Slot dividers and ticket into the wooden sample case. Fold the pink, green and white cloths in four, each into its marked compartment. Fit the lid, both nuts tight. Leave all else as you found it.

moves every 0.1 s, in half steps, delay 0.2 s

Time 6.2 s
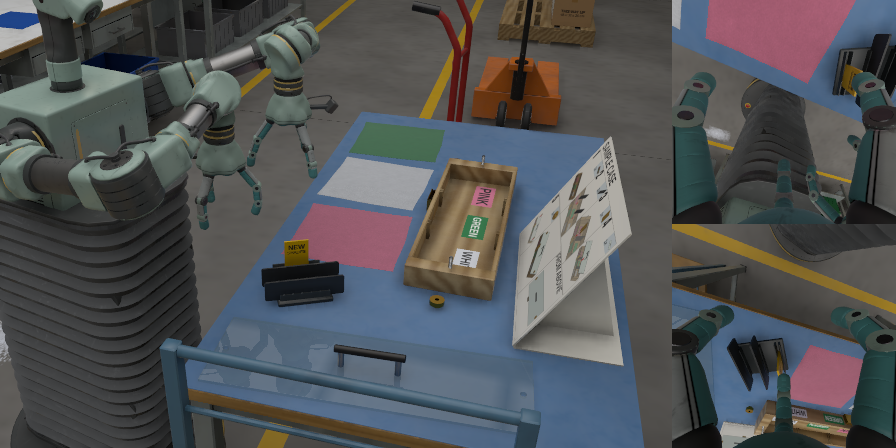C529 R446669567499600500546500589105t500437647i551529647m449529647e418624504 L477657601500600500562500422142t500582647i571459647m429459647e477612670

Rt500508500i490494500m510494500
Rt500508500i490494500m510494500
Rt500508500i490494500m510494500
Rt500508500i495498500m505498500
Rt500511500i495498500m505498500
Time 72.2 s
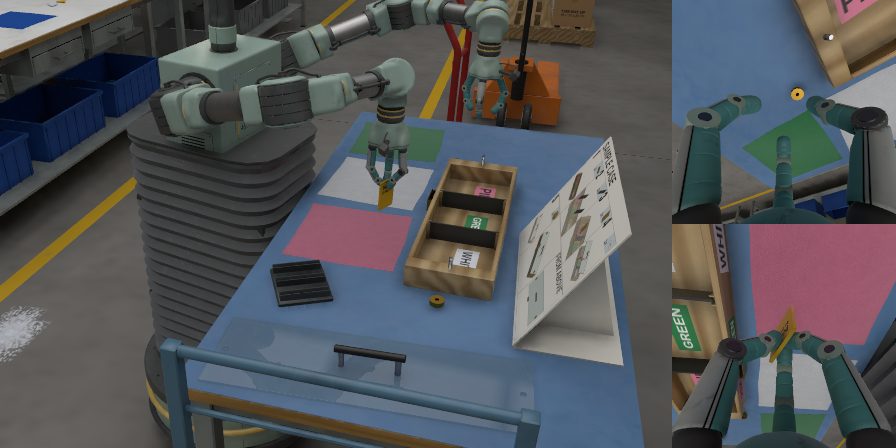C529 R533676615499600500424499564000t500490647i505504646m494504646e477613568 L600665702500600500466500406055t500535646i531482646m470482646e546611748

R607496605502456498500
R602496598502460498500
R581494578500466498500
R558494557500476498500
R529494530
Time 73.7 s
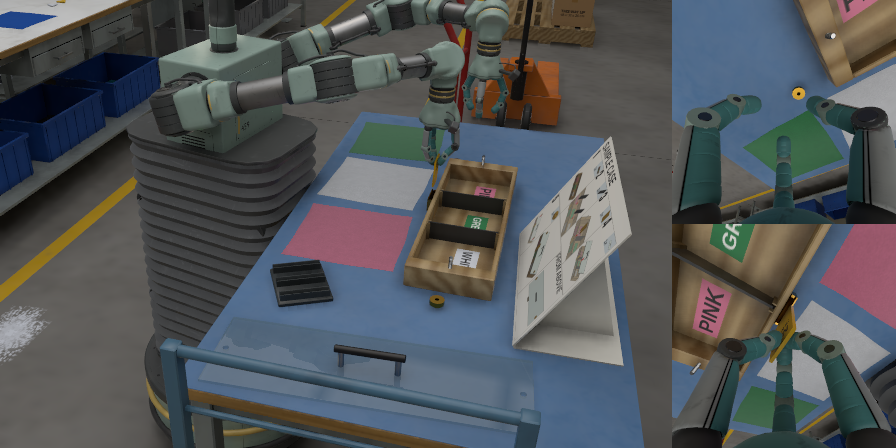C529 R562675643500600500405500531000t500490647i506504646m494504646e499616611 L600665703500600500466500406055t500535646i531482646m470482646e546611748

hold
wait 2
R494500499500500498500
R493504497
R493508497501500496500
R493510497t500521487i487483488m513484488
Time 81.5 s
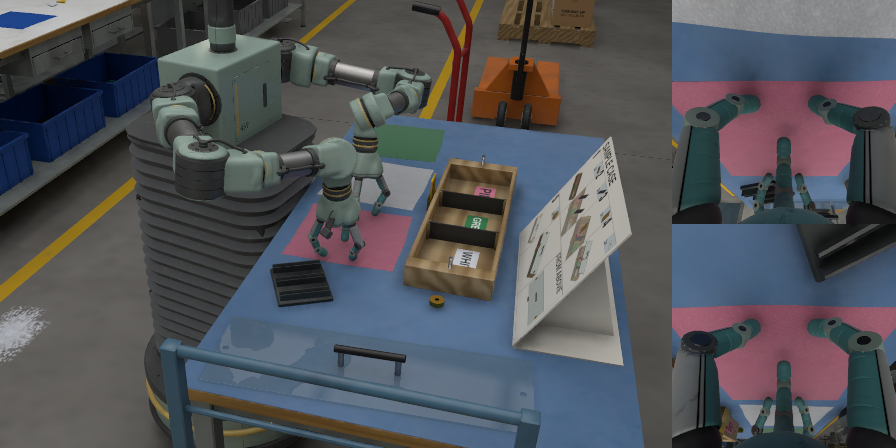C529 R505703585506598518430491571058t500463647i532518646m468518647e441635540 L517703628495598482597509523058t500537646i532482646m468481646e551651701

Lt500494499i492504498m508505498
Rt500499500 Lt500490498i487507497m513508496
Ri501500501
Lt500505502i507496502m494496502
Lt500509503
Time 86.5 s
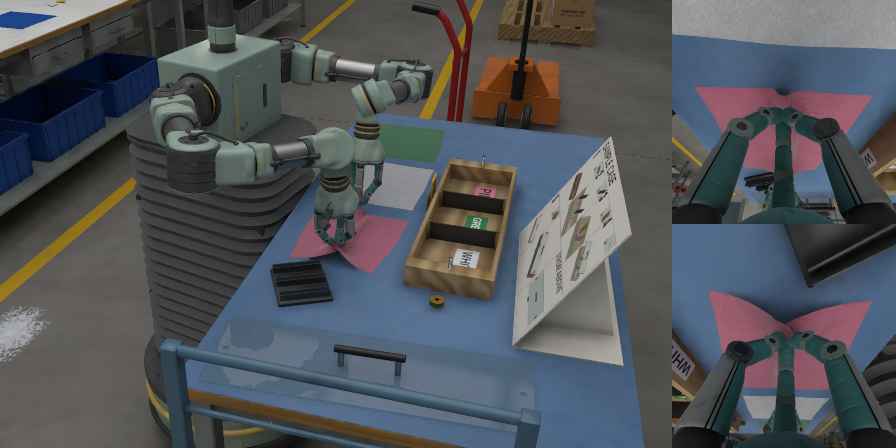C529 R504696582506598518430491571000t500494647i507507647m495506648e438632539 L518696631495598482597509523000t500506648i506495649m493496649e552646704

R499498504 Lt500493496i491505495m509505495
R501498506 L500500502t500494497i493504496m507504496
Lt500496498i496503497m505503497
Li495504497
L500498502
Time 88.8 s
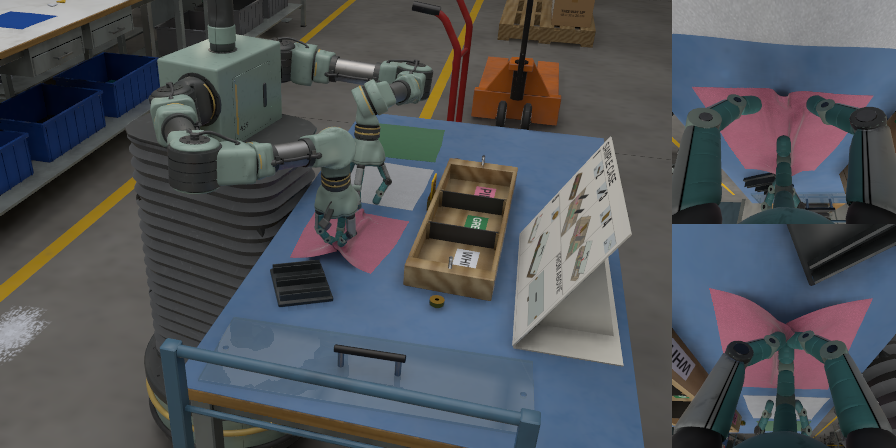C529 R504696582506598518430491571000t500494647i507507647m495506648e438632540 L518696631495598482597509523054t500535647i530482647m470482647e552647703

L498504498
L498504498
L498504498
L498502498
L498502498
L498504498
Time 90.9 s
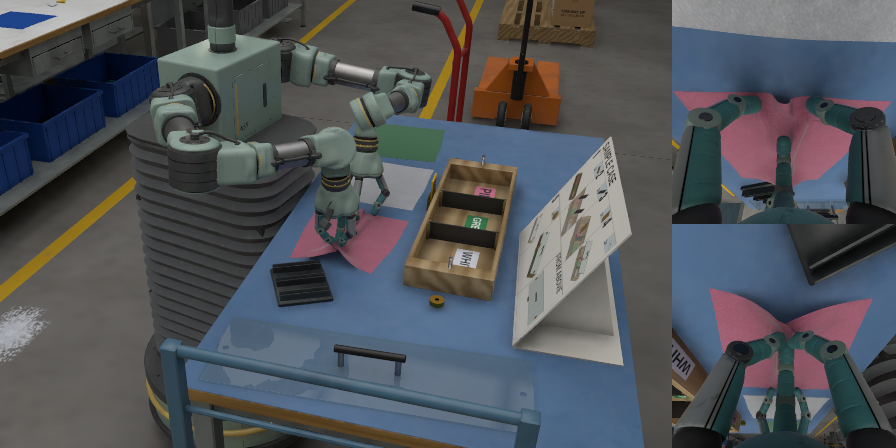C529 R504696582506598518430491571000t500494647i507507647m495506648e438632540 L517703628495598482597509523054t500535647i530482646m469482647e551651701

L499506504t500495500i496503500m504503500
L499506506498500500500m504503500
Lt500495500m504503500
L501506506t500496500i497503500m504503500
L501506506t500496500i497503500m504502500
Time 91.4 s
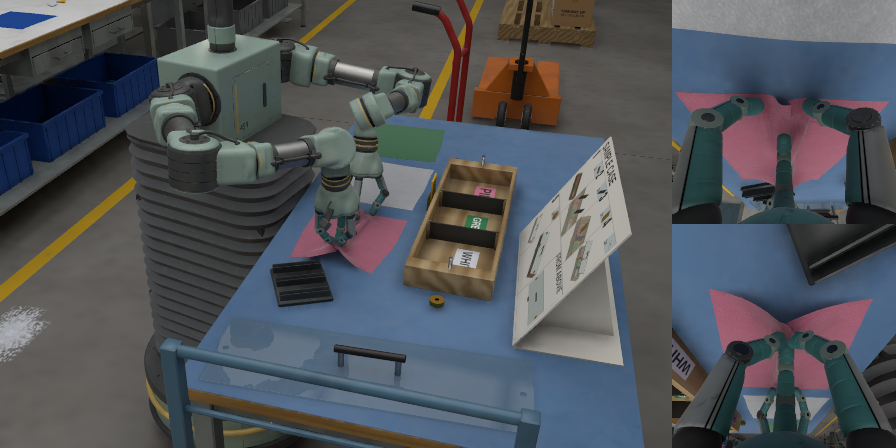C529 R504696582506598518430491571000t500494647i507507647m495506648e438632540 L517703628495598482597509523046t500530646i527483646m473484647e551651701

L500506508t500496500m505502500
Lt500496501i497503501m505502500
L498506509t500497501m504503500
Lt500496501i498503501m504503500
L500506508t500495500i497504500m504503500
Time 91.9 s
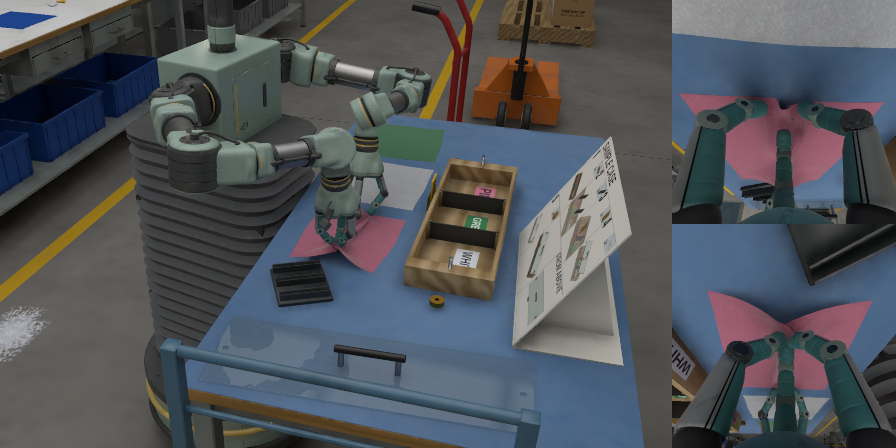C529 R504696582506598518430491571000t500494647i507507647m495506648e438632540 L518703629495598481597509523034t500524646i523485646m479488647e551651703

Lt500495500i497504500m505502500
L500506508t500495500i497504500m505502500
Lt500496501i497503501m505503500
L497506507t500496501i498503501m505503500
L497506507t500496501i497503501m505503500
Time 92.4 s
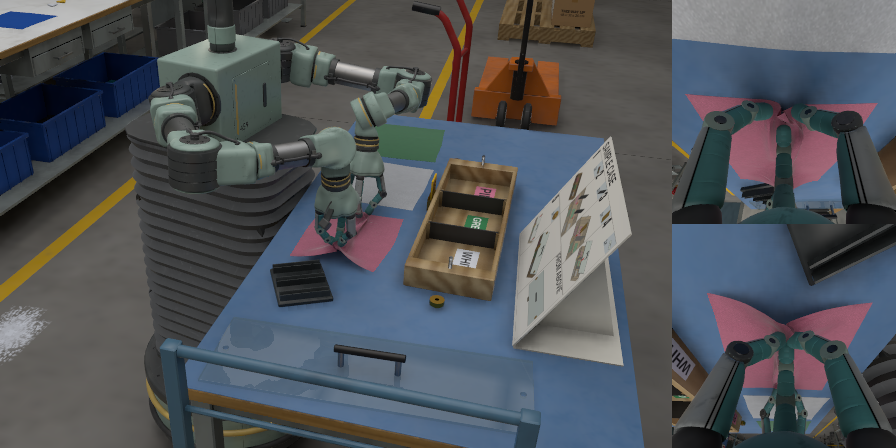C529 R504696582506598518430491571000t500494647i507507647m495506648e438632540 L518703630495598481597509523019t500516646i517489646m486491647e552651704

L499506506t500495500i497504500m505503500
L500506508t500495500i497504500m505503499
Lt500495500i497504500m505503499
L500506508t500496500i497503500m505503499
Lt500496500i497503500m505503499
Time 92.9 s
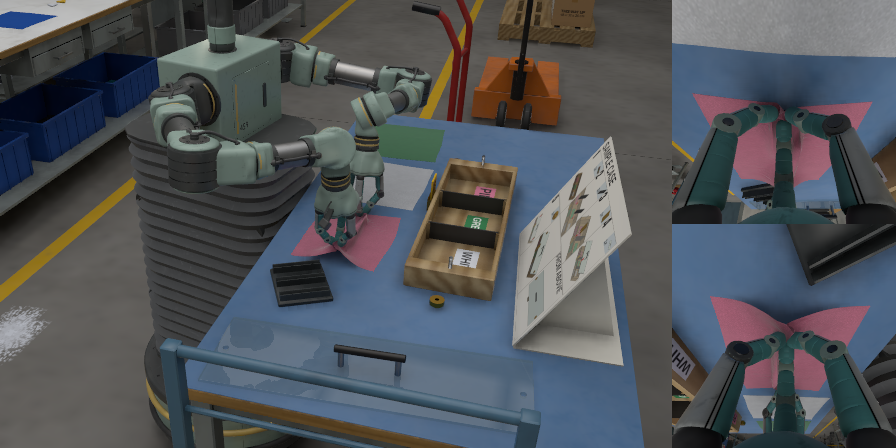C529 R504696582506598518430491571000t500494647i507507647m495506648e438632540 L518703631495598481597509523007t500509646i512492646m491495647e552652704

Lt500501500i497504500m506504499
Lt500501500i497504500m502503499
Li496504500
Li496504500
Li496504500
L499500504i496505499
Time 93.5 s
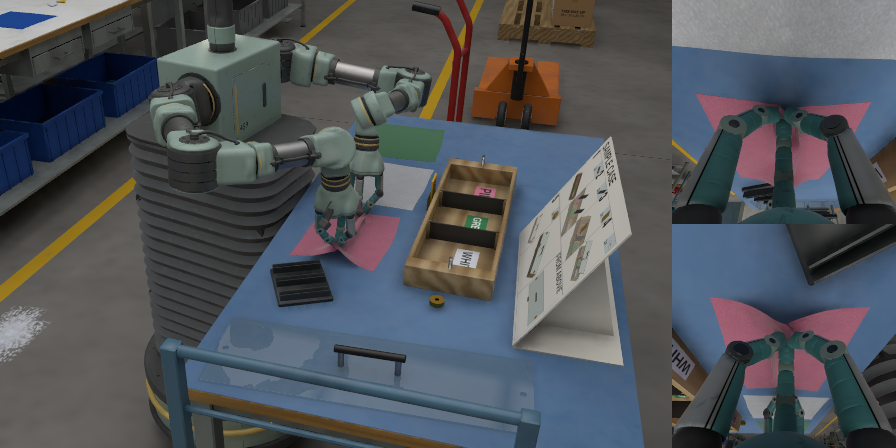C529 R504696582506598518430491571000t500494647i507507647m495506648e438632540 L518703631495598481597509523003t500509647i508493647m492495648e552652705

L499490504t500494497i493506495m511507494
L498480502t500482489i479514483m526515481
L498468502t500472480i468520468m536521466
L498460502t500471479i470520469m536521465
L498458502t500476485i476517478m530518474
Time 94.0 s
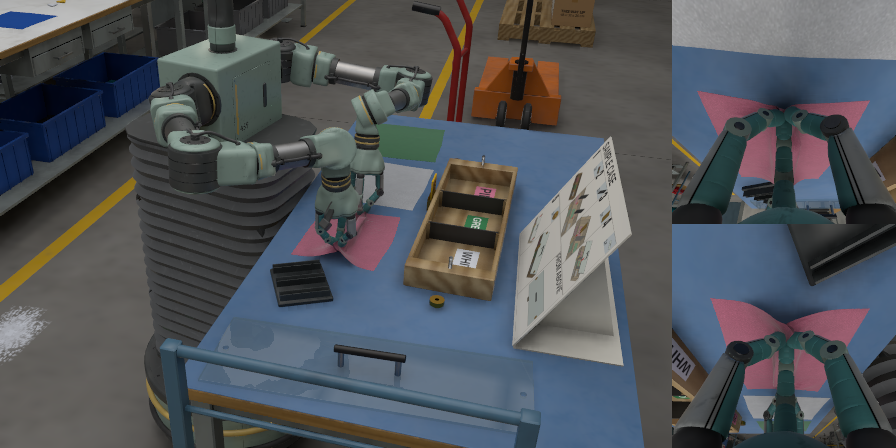C529 R504696582506598518430491571000t500494647i507507647m495506648e438632540 L518702631495598482597510523000t500509647i504495646m493496648e552651705

L498470502t500482490i483513486m524514482
Lt500484492i485512489m521512485
hold
Lt500484491
hold
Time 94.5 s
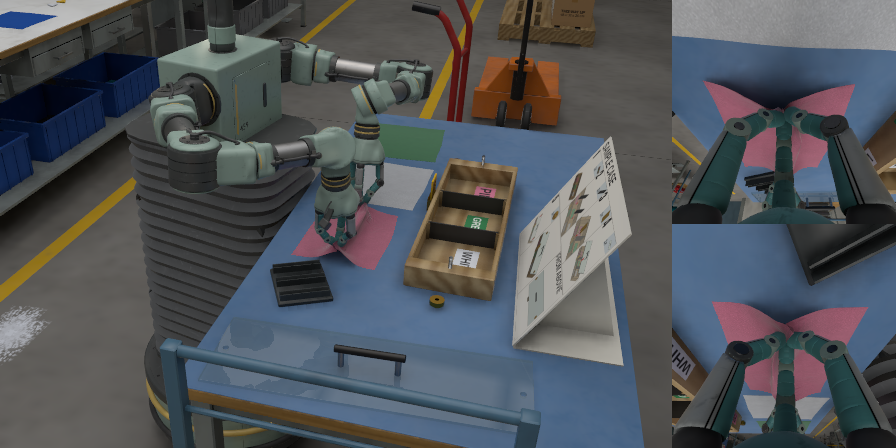C529 R504696582506598518430491571000t500494647i507507647m495506648e438632540 L518696631495598481597510523000t500509647i503495645m493496648e552647704

hold
R504486501 L505486503
R512474497 L511474502
R525454492 L524452499
R534438488 L536436496
R548426485 L549422491
R556420486 L557420489
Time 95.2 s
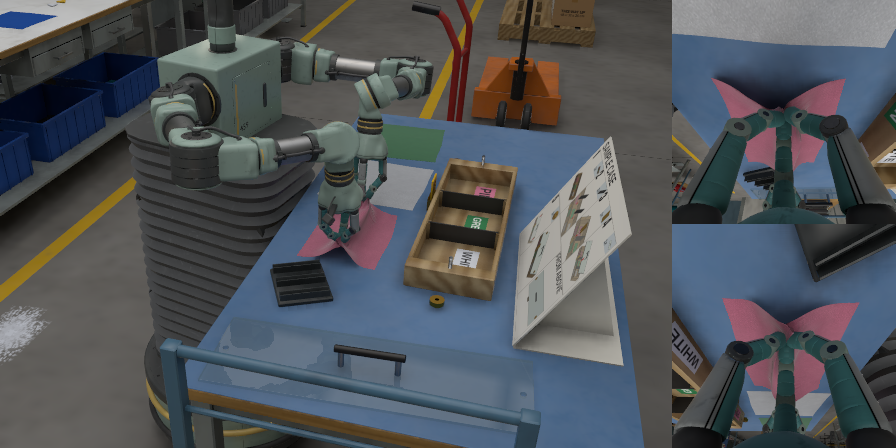C529 R506691581506598518430491571000t500494647i507507647m495506648e439630540 L521692631495598481597510523000t500509647i503495646m493496648e552644705

R564424484 L564424486
R566432483 L568434485
R558458485 L560458485
R543486489 L543486491
R508518498 L506518501
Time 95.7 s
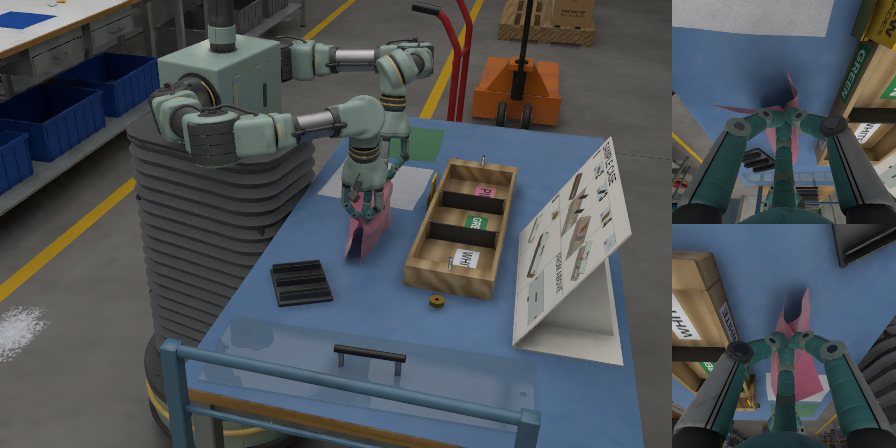C529 R519677578506598518430491571000t500494647i507507647m495506648e447622544 L533677628494598481597510523000t500509647i503495646m493496648e552633706

R473538508 L472538510
R440546517 L440546517
R419546524 L421546524
R410544528 L411544526
R408544528t500521488i479485484m524483481 L410546528
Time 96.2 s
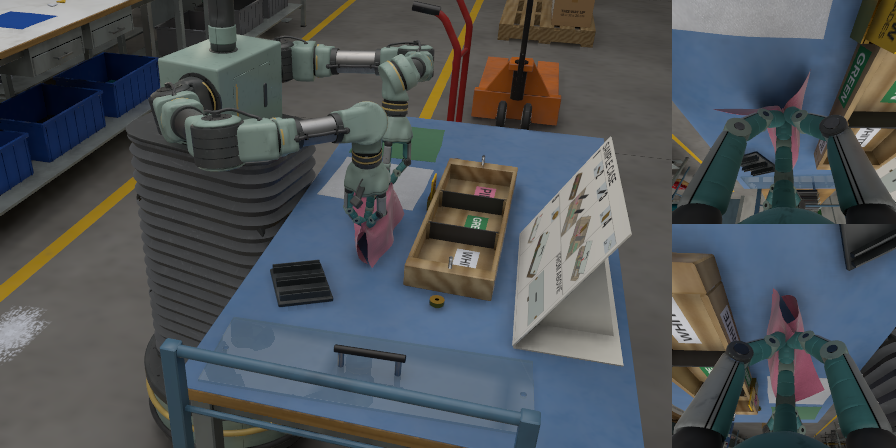C529 R517682578506598518430491571000t500494647i507507647m495506648e448623544 L532682628495598481597510523000t500509647i503495646m493496648e553635706

R410546528t500523485i476483480m527481477 L410546528
R412548528t500523486i477483481m526481478 L410546528
R412548528t500517490i483487487m520485485 L410548528
R412546528 L410548528
R414544527e446524487 L414546527
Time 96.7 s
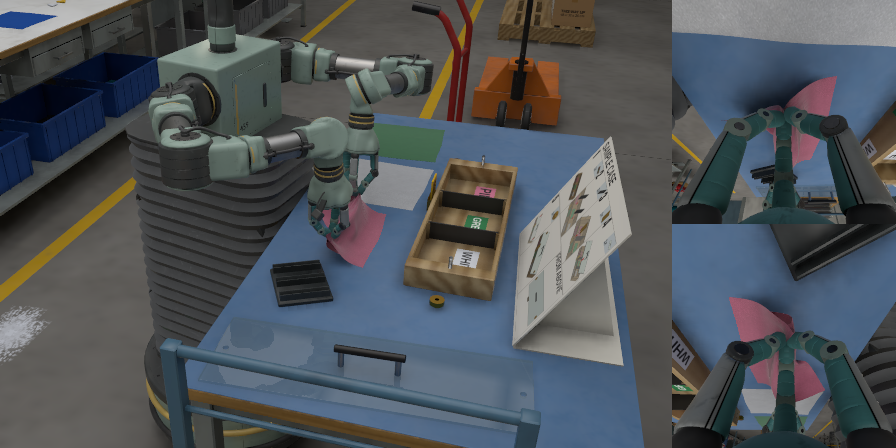C529 R497693584506598518430491571000t500495647i507507647m495507648e432631538 L511693634495598481597509523000t500509647i503495646m493496648e552645703

R418542526e451524490 L420542526
R433534521e459518493 L435534522
R451524517e472514496 L452524517t500485491
R472512510t500509493i490491491m512490490 L472514510t500492494i493507493m513508490
R487504507t500493498i503499497m497498496 L487506507t500505498i506499499m498499496
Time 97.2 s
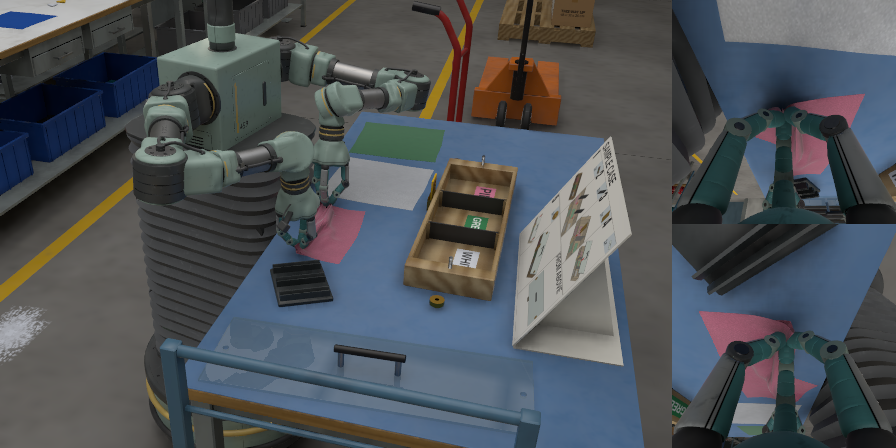C529 R482701588506598518430491571000t500494647i507507647m495507648e423635536 L497701638495598481597509523000t500509647i503495646m493496648e550651697

Rt500483499i512504500m486505499 Lt500514500i516494501m488493499
Rt500482500i515506501m484506500 Lt500515501i518492503m485491500
Rm485507501 Li514493502
Ri506503501m493504501 Lt500504500i507496501m494496501
Rt500499500m498501500 Li502499500
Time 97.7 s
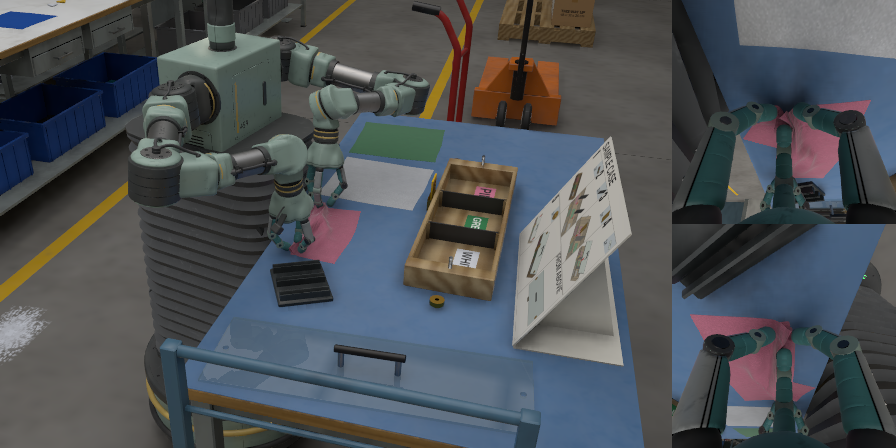C529 R480702589506598518430491571025t500478646i518510646m483510646e421636536 L494702639495598481597510523025t500522647i517490646m483490646e549653696

hold
Rt500501500
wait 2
R501500504t500505500i495497500m504498500 L498500500t500495500i496503500m505503500
R502502508 L497502497
Rm504498500 Li496503500m505503500
Rt500505500i495497500m504498500 Lt500495500i495502500m505503500
Rt500505500i495497500m504498500 Lt500496500i495502500m505503500
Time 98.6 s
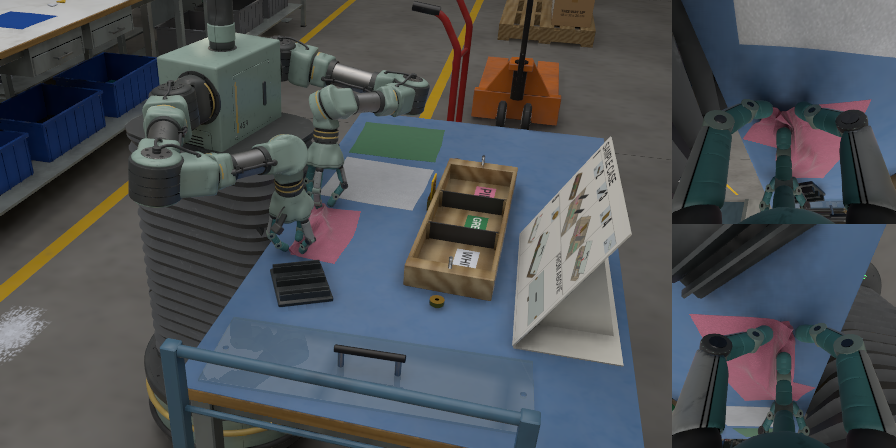C529 R480703589506598518430491571027t500479646i518511647m481511646e422636536 L494703638495598481597510523026t500521646i519489647m482489647e549653695

R498498502i495497500m504498500 Lt500496500i495502500m505503500
Rt500505500i495497500m504498500 Lt500495500i495503499m505503499
Rt500505500i495497500m504498500 Li495503499m505503499
Ri495497500m504497500 Lt500495500i496503500m505503499
Rt500505500i495497499m504497500 Lt500495500i496502500m504503500
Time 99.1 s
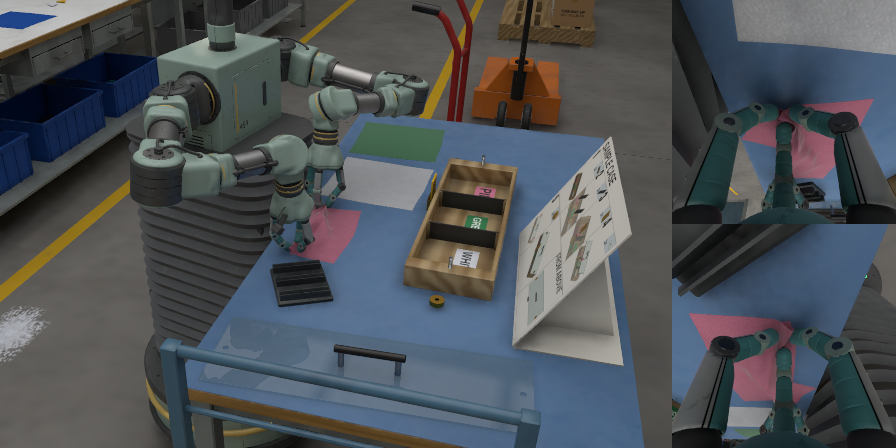C529 R480703589506598518430491571014t500486646i512507647m486508647e422636536 L494703638495598481597510523012t500514646i513493647m488493647e549653695

Rt500505500i495497499m504497500 Lt500495500i496502500m504503500
Rt500505500i495497500m505497500 Lt500495500i495503500m505503500
Rt500506499i494496499m505497499 Lt500494499i494503499m506504499
Rt500502499i495497499m506497499 Lt500493499i493504499m507505498
Ri498498498m507496499 Lt500496498i496503498m505504497
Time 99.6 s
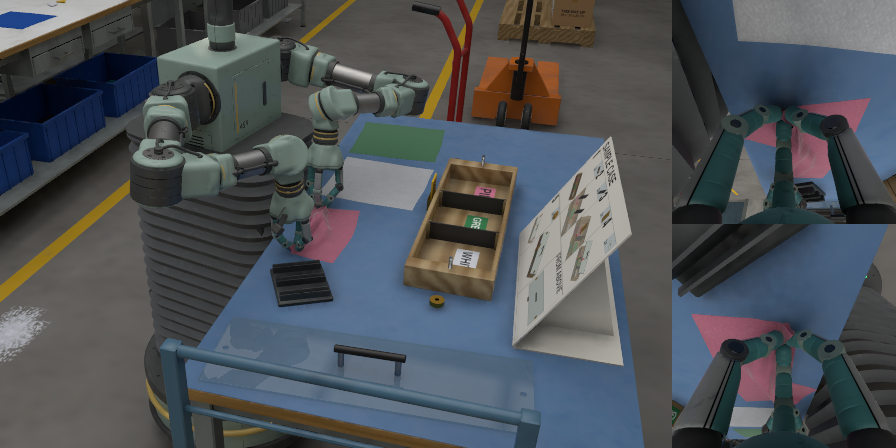C529 R480703589506598518430491571004t500491647i508505648m491505647e422636536 L494703638495598481597510523004t500510648i509494648m491495648e549653695

R498498502 Lt500484491i481511487m520512486
R498492502t500508496i489493494m510495494 L498492502t500472482i467519473m534520472
R498484502t500520489i475485482m523487482 L498484502t500465474i460523459m541524458
R498474502t500530480i464479467m534480467 L498472502i460523460
R498466502t500533476i461477460m537479461 L498466502m540525459
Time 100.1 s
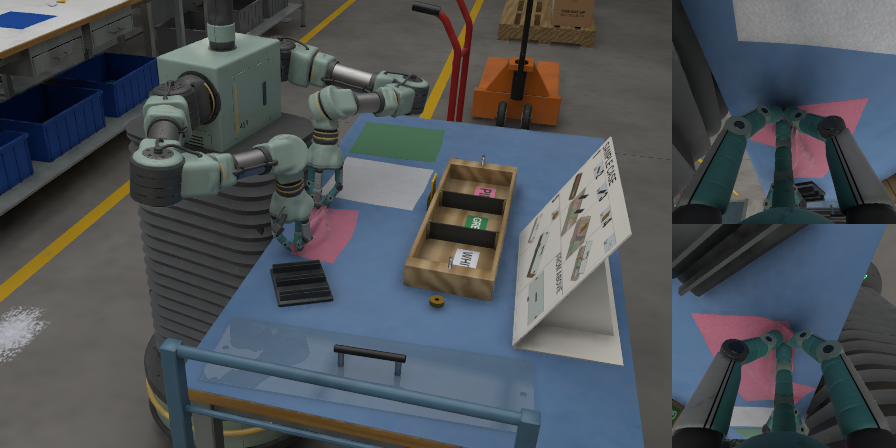C529 R480703589506598518430491571002t500491648i508505648m493504649e422636536 L494703638495598481597510523003t500509648i508495648m492495649e549653695

R499460504 L498462502
R498460502 L498460502
R500468502m536478462 L499470504
hold
hold
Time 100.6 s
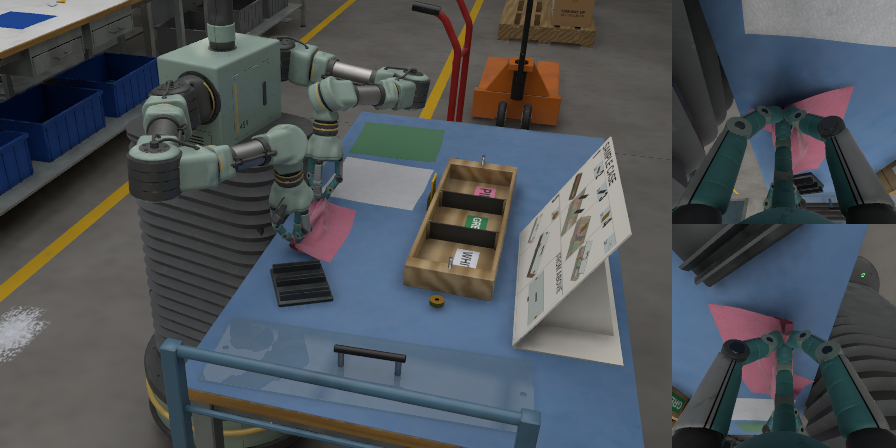C529 R480696589506598518430491571000t500492647i507505648m494504648e421633536 L494696638495598481597510523002t500508648i507495648m493495649e549649694

hold
L500498502
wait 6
R504488501 L504488501
R512474499 L512474499
R526454496 L525454494
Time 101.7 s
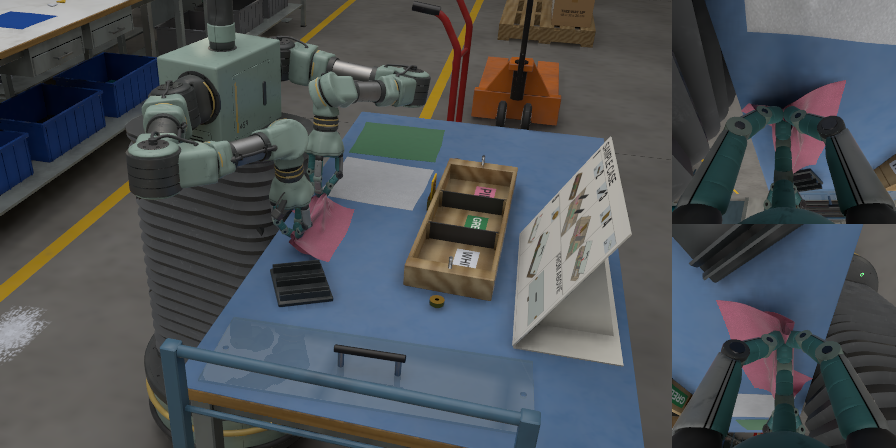C529 R480694589506598518430491571000t500492647i507505648m494504648e421632536 L494694638495598481597510523002t500508648i507495648m493495649e549647694

R535436492 L537436492
R545424490 L545424490
R549418489 L549418489
R550418487 L551420489
R552422486e536454517 L551424489
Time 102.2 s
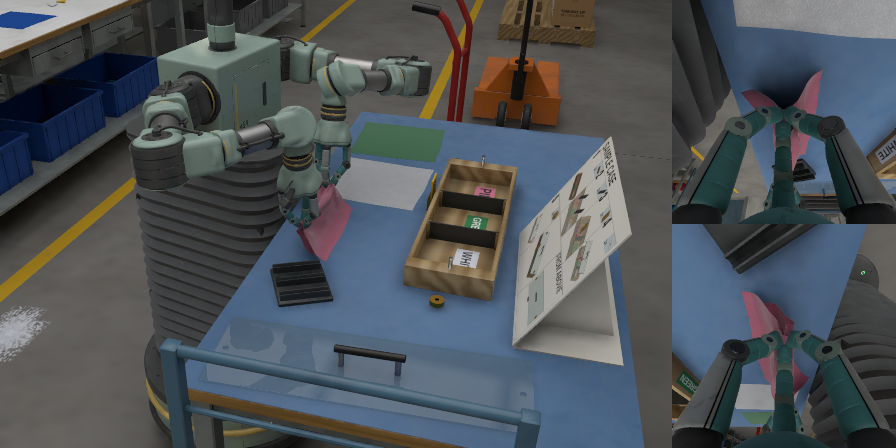C529 R486686588506598518430491571000t500492647i507505648m494504648e425628537 L500686636495598481597510523002t500508648i507495648m493495649e550641696

R550430485 L551430491
R546438486 L549436491
R539448489 L539448493
R527462492 L528462496
R516478497 L514478499
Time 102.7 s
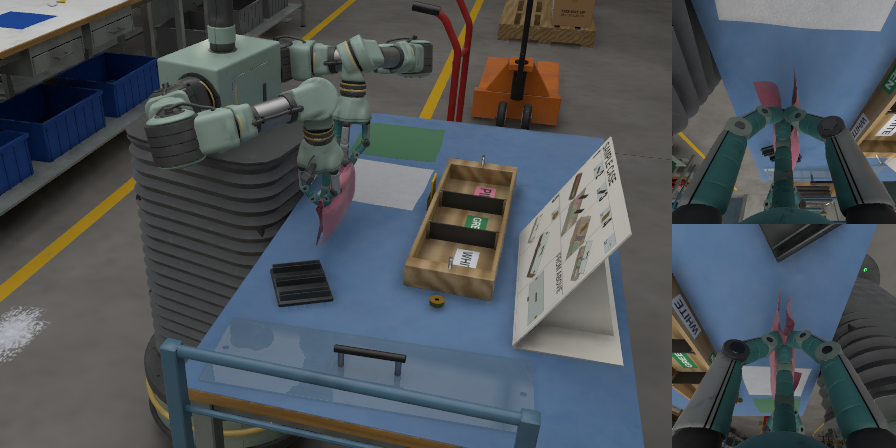C529 R497669584506598518430491571000t500492647i507505648m494504648e433618540 L511669633495598481597510523002t500508648i507495648m493495649e551628702

hold
hold
hold
hold
hold
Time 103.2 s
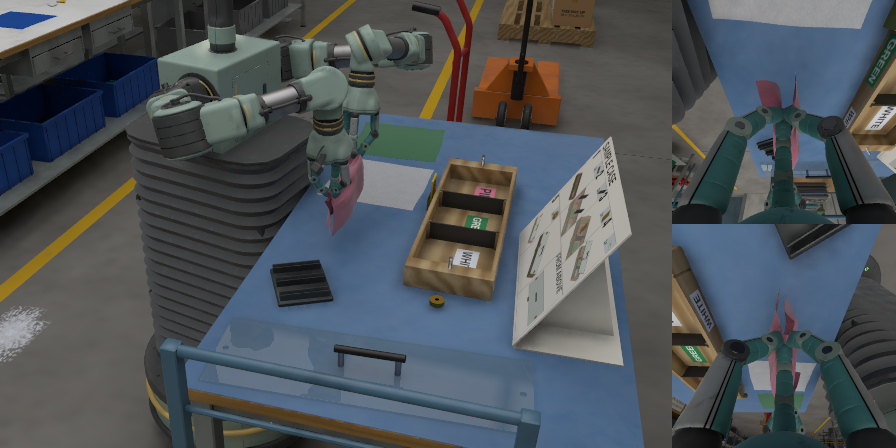C529 R500666583506598518430491571000t500492647i507505648m494504648e434616541 L514666633495598481597510523002t500508648i507495648m493495649e551626702

hold
hold
R487500505 L489502506
R474506510 L475508510
R451514517 L451514517
R431520523 L431522521
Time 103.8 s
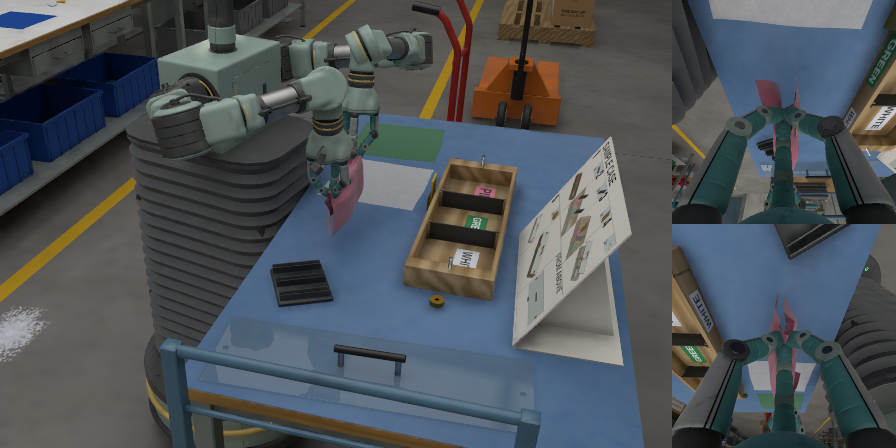C529 R499667584506598518430491571000t500492647i507505648m494504648e433617541 L513667633495598481597510523002t500508648i507495648m493495649e551626702

R420528526 L418530526
R420536526 L420538526
R445548518 L445548518
R477556509 L477558509
R518560498 L520562498
